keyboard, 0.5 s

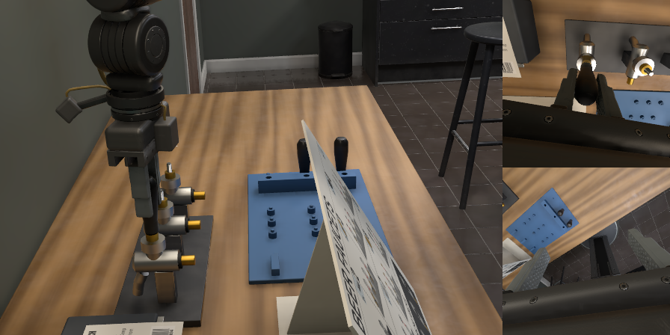R 98 41 1326, 0 100 0, 36 0 93, 110. L -153 386 791, 0 100 0, 18 0 98, 26. Camera 552, -2 40 92, 100 5 0

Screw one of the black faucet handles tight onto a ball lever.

L> f1 e57 x26
